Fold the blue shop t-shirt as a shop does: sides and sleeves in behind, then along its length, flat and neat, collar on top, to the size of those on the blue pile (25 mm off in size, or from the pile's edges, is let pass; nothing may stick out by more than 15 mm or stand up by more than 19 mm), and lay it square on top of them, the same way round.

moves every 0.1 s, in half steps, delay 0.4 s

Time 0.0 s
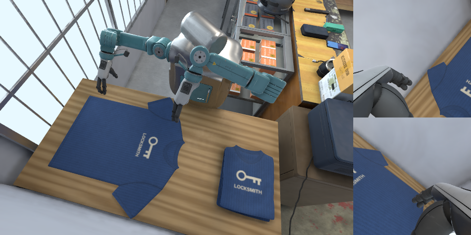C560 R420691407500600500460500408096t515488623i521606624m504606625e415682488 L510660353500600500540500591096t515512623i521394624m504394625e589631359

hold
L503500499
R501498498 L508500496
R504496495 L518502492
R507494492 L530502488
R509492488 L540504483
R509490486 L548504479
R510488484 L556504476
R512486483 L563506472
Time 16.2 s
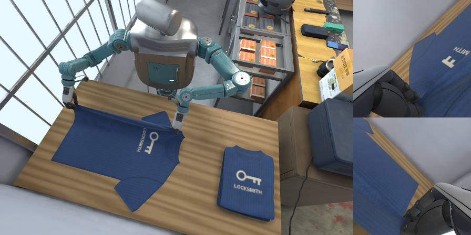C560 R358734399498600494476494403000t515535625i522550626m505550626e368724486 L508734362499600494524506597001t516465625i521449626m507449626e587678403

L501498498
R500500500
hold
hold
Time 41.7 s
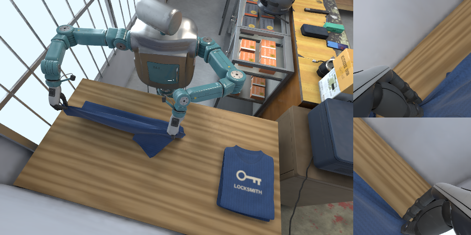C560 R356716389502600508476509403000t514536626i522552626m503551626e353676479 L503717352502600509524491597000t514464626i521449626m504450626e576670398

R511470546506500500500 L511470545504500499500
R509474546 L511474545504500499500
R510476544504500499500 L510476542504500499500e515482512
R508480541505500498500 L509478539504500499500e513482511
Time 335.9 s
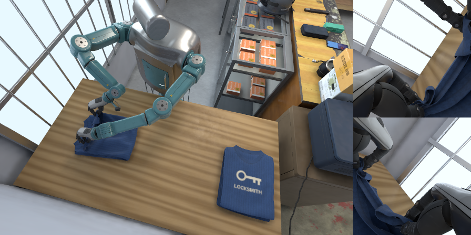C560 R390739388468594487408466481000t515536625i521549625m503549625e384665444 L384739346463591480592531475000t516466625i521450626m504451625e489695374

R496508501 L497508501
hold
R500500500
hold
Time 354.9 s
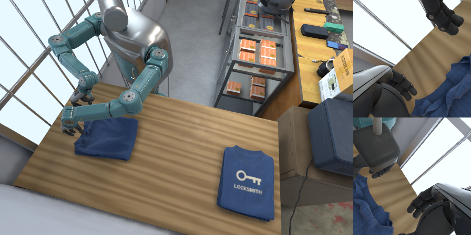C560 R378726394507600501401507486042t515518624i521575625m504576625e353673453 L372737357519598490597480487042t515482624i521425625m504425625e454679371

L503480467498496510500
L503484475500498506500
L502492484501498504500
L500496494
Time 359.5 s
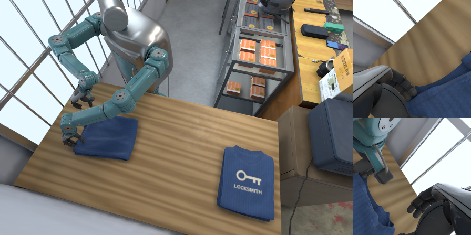C560 R378726394507600501401507486042t515518624i521575625m504576625e353672453 L369753349530594487595471508042t515482624i521425625m504425625e444686377

L504452489503508514500
L509450486503508514500
L514452486503508514500
L516456485502506513500
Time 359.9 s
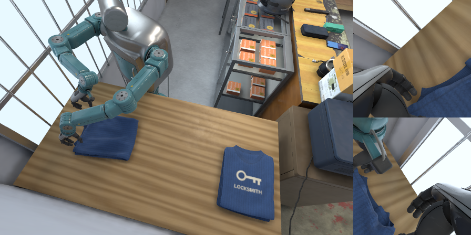C560 R378726394507600501401507486042t515518624i521575625m504576625e353673453 L368747348524596487597477504042t515482624i521425625m504425625e447683375

L516460485502506511500
L513466488503506510500
L510476491502504507500
L507486494
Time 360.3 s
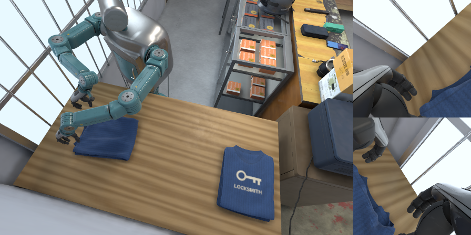C560 R378726394507600501401507486042t515518624i521575625m504576625e353672453 L369736345513598488599487498042t515482624i521425625m504425625e454680372

L503492497
hold
hold
hold
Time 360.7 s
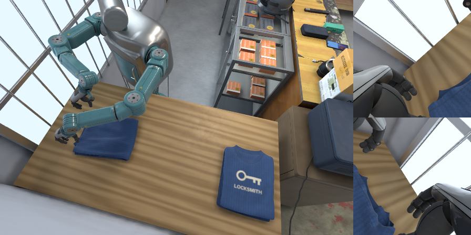C560 R378726394507600501401507486042t515518624i521575625m504576625e353672453 L371729343505599489600494494042t515482624i521425625m504425625e460679369

R498504499t500494500i500506500m500506500 L498506499502500501500t500505500i500494500m500495500
R496510499500502500500 L496510499502502501500t500506500m500494500
R494520500 L492518499503502499500
R491528501500504500500 L489526500
R487536500501506498500 L488534498503502499500
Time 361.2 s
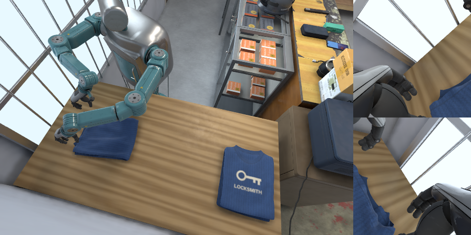C560 R378726394507600501401507486042t515518624i521575625m504576625e353672453 L372728342505599489600495494042t515482624i521425625m504425625e460678369

R485542499501506498500 L484538496505502498500
R485548499500506500500 L484542496505502498500
R485552499500506500500 L485546499505502498500
R490554498498506499500 L488550498503502497500
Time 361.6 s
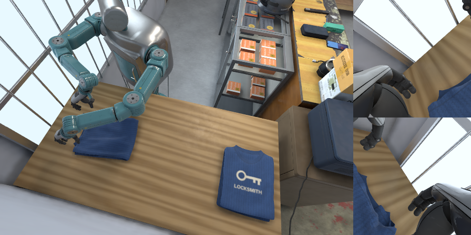C560 R377729394507600501401507487054t515513624i521581625m504581625e352675453 L370732342505599491600494493053t515487624i521420625m504419625e457681370

R492554499498506499500 L490550498503502499500
R496552501e501542503 L494550500
R500550500e504542501 L498548499
R500546500e505542504 L501542498
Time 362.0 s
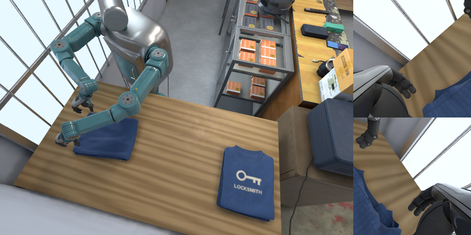C560 R374739394508600501401508492054t515512624i521581625m504581625e352681453 L367741342507600495599493491053t515488624i521419625m504419625e450686373

R500540500e505540504 L502536501
R502528501e505528504 L500526500
R502518501 L502518501
R500508500 L500508500
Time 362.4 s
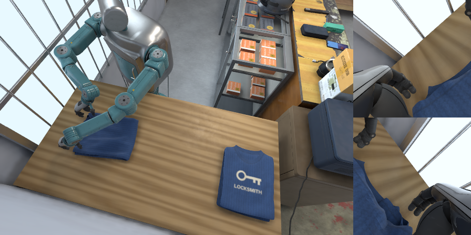C560 R373751394508600500400508495054t515512624i521581625m504581625e352689453 L366751342507600496599492490053t515488624i521419625m504419625e445692377

hold
hold
hold
hold
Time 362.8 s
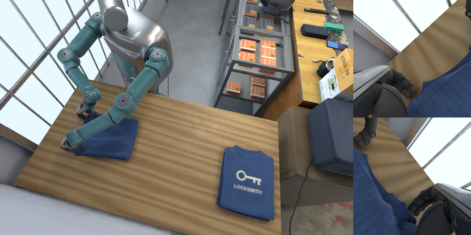C560 R373757394508600500400508495054t515512624i521581625m504581625e353695454 L366757342507600496599493491054t515488624i521419625m504419625e444695378

Lt502499500
hold
Rt501500501
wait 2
R502506501502500501500
Ri500499500 Lt502498500i500501500
Rt500504500i500495500m500495500 L503506499t501494500i500505500m500505500
R504506499 L504506499
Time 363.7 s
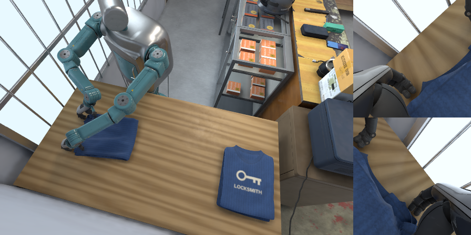C560 R373757394508600500401508494054t515512625i521581625m504581625e353695454 L366757342507600495599492490054t515488624i521419625m504419625e443695379

R506506500t500504499i500495500m500495500 L507506498i500505500m500505500
R506506500t501505500i500495500m500495500 L507506498t500495500i500504500m500504500
R506506502i500495500m500496500 L507506498i500504500m500504500
R506506502t501504500i500495500m500496500 L506506500t500496500i500504500m500504500
R506508500t500504500i500495500m500496500 L507506498t501496500i500504500m500504500
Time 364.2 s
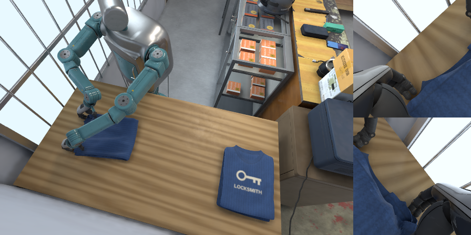C560 R373757394509600500401509494047t514515625i521577625m504577625e353695454 L367757342508600495599492491047t515486624i521424625m504423625e444695378

R508508501t500504500i500495500m500496500 L507506498t501496500i500504500m500504500
R508506501t500504500i500495500m500496500 L507506498t501496500m500504500
R508508501t500504500i500495500m500496500 L507508498t501496500i500503500m500504500
R506508500t500504500i500495500m500496500 L507508498i500503500m500504500
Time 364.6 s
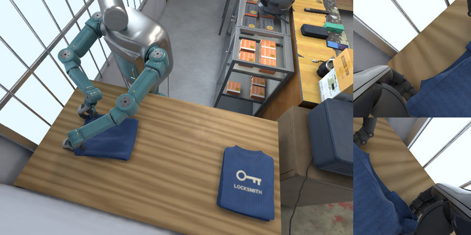C560 R375757394509600500401509494038t515519624i521571625m504572625e354695454 L368757342507600495599492491038t514481624i521429625m504428625e446695377

R506508500i500494500m500496500 L509508499t501497500i500503500m500504500
R508508501t501503500i500494500m500495500 L509508499i500504500m500504500
R508508503t501503500i500494500m500495500 L509508499t501498500m500504500e509496493
R508508501t501503501i500493500m500495500 L509508499t501498501i500504500m500504500
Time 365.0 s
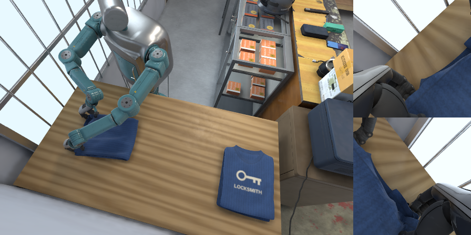C560 R376757394508600500401508495028t515524624i521566626m504567625e355695453 L369757341507600495599492491029t515477624i521433625m504433625e448695376

R508508501t500503501i500493500m500495500 L509506499i500504500m500505500
R508508501t500504500i500492499m500494500 L510508497t501498501i500504500m500505500
R510510502t500506500i500491499m500494500 L510508497t501497501i500504500m500505500
Rt500506500i500491498m500494499 Lt500497501i500504500m500505500
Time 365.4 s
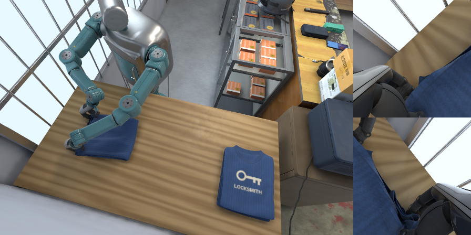C560 R377757394508600500400508495020t515527624i521560626m504563626e355696453 L370757341507600495599492491020t515473623i521437625m504437625e450694375

Rt500506500i499496499m500493499 Lt500497501i500505500m500505500
Rt500501500m500493499 Lt500496500i500505500m500506500
Rt500504499i499495499m500497499 Lt500495500i500505500m500506499
Rt502520494i498484494m501493496 Lt500498500i500506500m500507499
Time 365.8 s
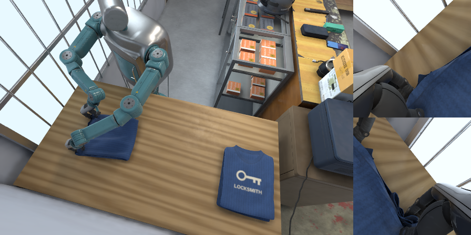C560 R378756394508600500400508495011t515530625i522555627m504558626e356696453 L372756341507600495599493491011t515468624i521441625m504443625e452694374

Rt504534486i497475489m501488493 Li500507499m500502498
R502510501t505541479i497473485m501485491 Li500508498
Lt502480494i498512495m501508496
Rm502487493 Lt504466486i497520490m501514494
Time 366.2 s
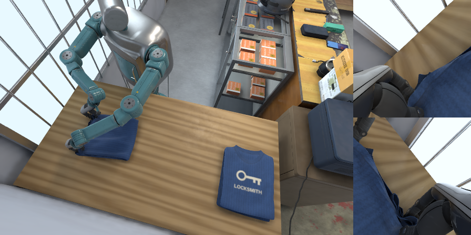C560 R378756394508600500400508495009t515531625i521553626m504556627e356696453 L372756341507600495599493491006t515467625i521445626m504446627e452694374

Rt505540480i496473485 Lt506457478i497526485m501517492
Lt506459478
Rm504487493
Rt505540479i496472484
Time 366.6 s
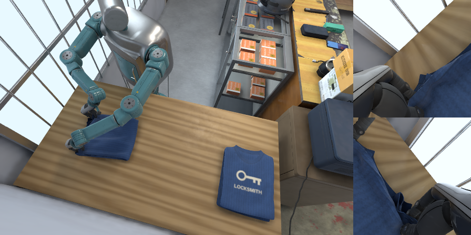C560 R379756394508600500401508494001t515534624i521549625m501552624e356696452 L372756341507600495599493491002t514466625i521449626m504447626e452694374

Lt506459478
R500506500 L502506501i497527485m500516491
R500502500 L503502499
R502492501501500503500 L503494499501500503500
R504482501501500504500 L504482499
R504474499500500506500 L504472499501500504500
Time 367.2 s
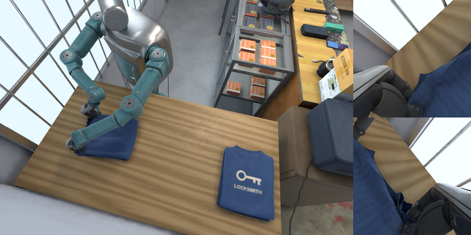C560 R379756394508600500401508494001t515534624i521549625m501552625e356696452 L372756341507600495599493491001t515464625i521449626m505448626e452694374

R504466499 L504464499501502504500
R504462499501500504500 L504462499502500505500
R504462499500500506500 L504464499502500507500
R504466499500500506500 L504468499
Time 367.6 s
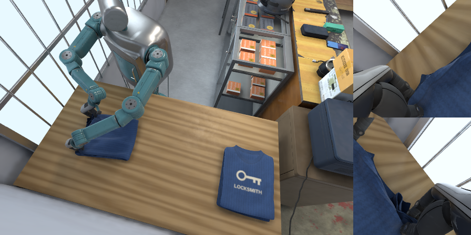C560 R379754394506600500400506494001t515534624i521549625m501551624e357695452 L373754341506600496599494491001t515464625i521449626m506448626e454693372

R503470499 L503470499501500504500
R502478501501500503500 L503476499
R502486501499500502500 L502484501501500503500
R500492500499500502500 L500492500
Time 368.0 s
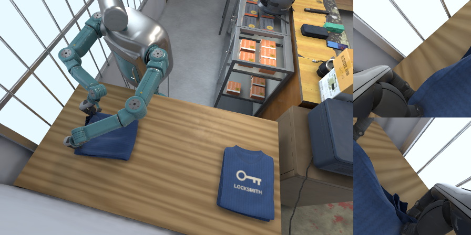C560 R380746394502600500400502494001t515534624i521549625m501551624e358691451 L373746341501600496599498490001t515464625i521449626m506448626e459690370

Re501490498 L500498500
R500500500
hold
hold
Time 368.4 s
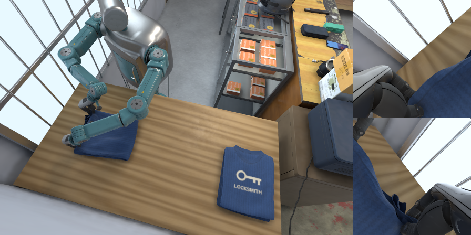C560 R381741394500600500400500494001t515534624i521549625m501551624e358688450 L374741341499600497600501490001t515464625i521449626m506448626e461688369

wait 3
L500504500
L500510500
L501516503
L503522503
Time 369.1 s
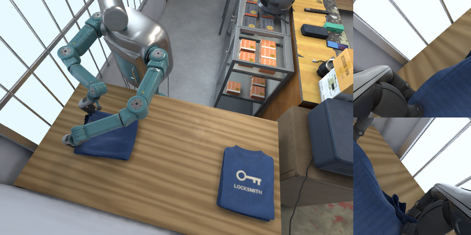C560 R380741394500600500400500494001t515534624i521549625m501551624e358687450 L374741341499600497600501490001t515464625i521449626m506448626e461688369

L503528503
L502532505e502508501
L502532505
L503530503
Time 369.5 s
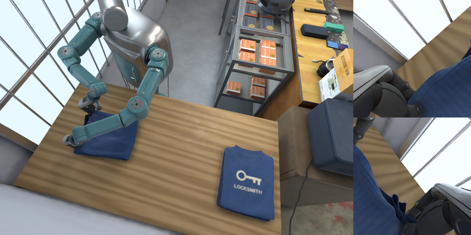C560 R380741394500600500400500494001t515534624i521549625m501551624e358687450 L374744341499600497600501490001t515464625i521449626m506448626e461689369

L503530503
L501526504
L501520503
L502512501
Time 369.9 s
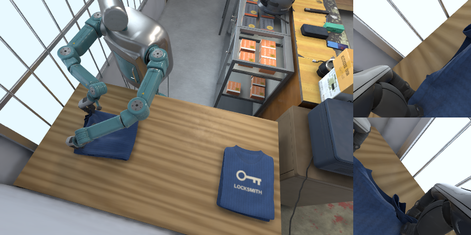C560 R380741394500600500400500494001t515534624i521549625m501551624e358687450 L375750342499600497600501490001t515464625i521449626m506448626e462691370

L502506501
hold
hold
hold
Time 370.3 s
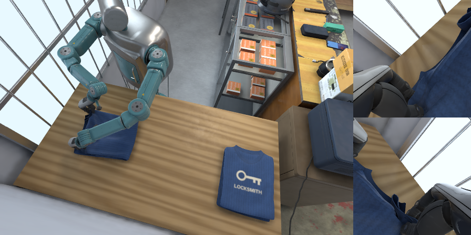C560 R380741394500600500400500494001t515534624i521549625m501551624e358687450 L375755343499600497600501490001t515464625i521449626m506448626e462694370

L498502499t505460479i497526486m499515492
L494502500t503476490i499512494m499503497
L493500502t501504498i500483501m498483500
L493500502t500523500i500469501m499470500
L491500501t500529500i499474499m499475499
L491500501t499528500i499481498m500483499
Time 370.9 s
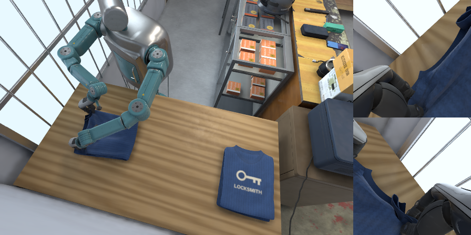C560 R380741394500600500400500494001t515534624i521549625m501551624e358687450 L375755343499600497600501490001t515464625i521449626m506448626e462694370

L494498500t500519498i499493498m500494499
L496496501t500512498i500497500m500498500
L494496500
L493496502t500492501i500506500m500502500
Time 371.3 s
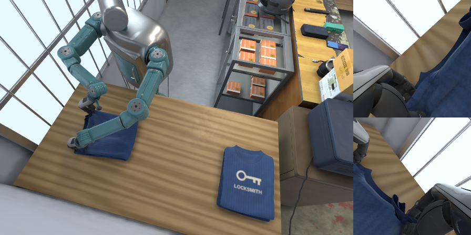C560 R380741394500600500400500494001t515534624i521549625m501551624e358687450 L373755343499600497599501490042t515480625i522424627m504423626e460695371

L493494502t501474500i499515499m500507499
L494494500t500497501i500499500m500499500
L492494499t500500501m500497500
L492496499m500496501
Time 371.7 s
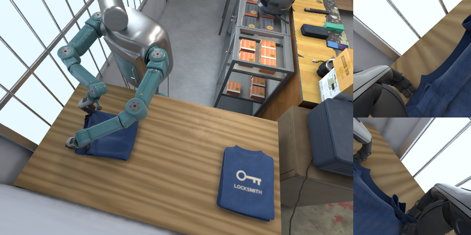C560 R380741394500600500400500494001t515534624i521549625m501551624e358687450 L372755343499600497600500490067t515499623i521417625m504417625e459694371

L493496502
L493496502
L493494502
L494494500
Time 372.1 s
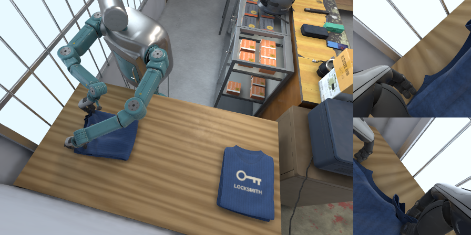C560 R380741394500600500400500494001t515534624i521549625m501551624e358687450 L370754343499600497600501490054t515488624i521420625m504418625e457694372

L491494501499500497500
L487492502498500493500
L484490503498500493500
L487490502500500494500
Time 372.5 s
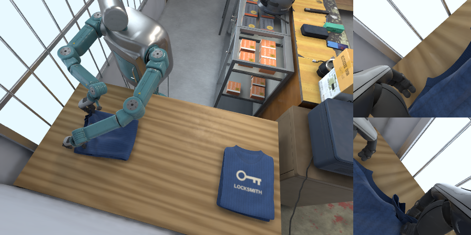C560 R380741394500600500400500494001t515535624i521549625m501551624e358687450 L369753343499600497600501490057t515489625i521417625m504417626e455694372

L492494499
hold
L500500500
hold
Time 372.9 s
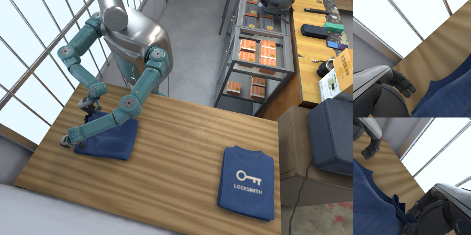C560 R380741394500600500400500494001t515535624i521549625m501551624e358687450 L366751344503600496599497490057t515489625i521417625m504417626e451692374

hold
L500502500
L498506499
L499512497499500497500
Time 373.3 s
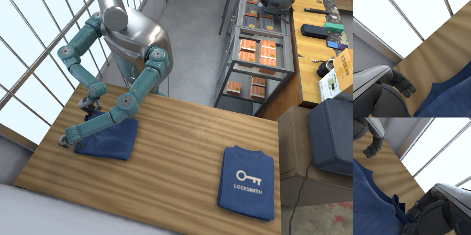C560 R380741394500600500400500494001t515535624i521549625m501551624e358687450 L366750344504600497599496490057t515489625i521417625m504417626e448691375

L499516497
L499520497
L499520496501500498500
L499520496
